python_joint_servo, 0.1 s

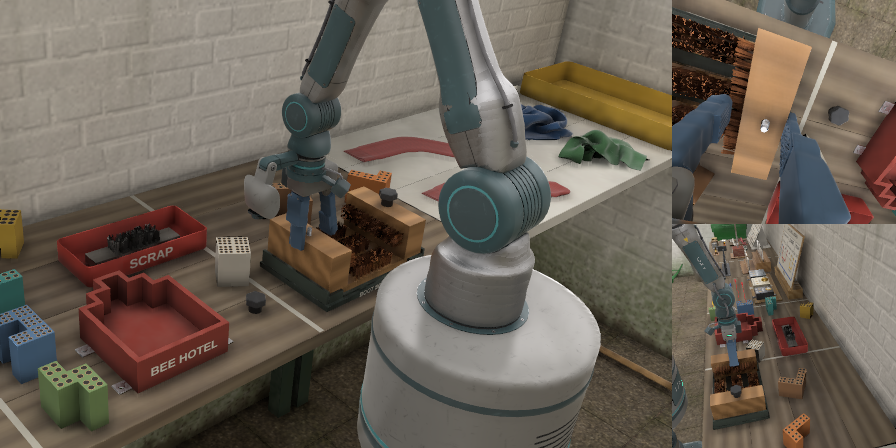R joints -8 23 137 1 20 4, 389 51 103, 0 0 -100, -5 100 0, 62. Torso joints 247. Base. Camera -560 900 843, 62 -62 -48, -66 -75 11
arm.servo_j([-0.138, 0.403, 2.391, 0.010, 0.349, 0.075])
arm.gripper.move(0.062)
torso.move(0.247)
base.move(0.000, 0.000, 0.000)

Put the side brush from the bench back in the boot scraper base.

arm.servo_j([-0.148, 0.365, 2.390, 0.009, 0.388, 0.086])
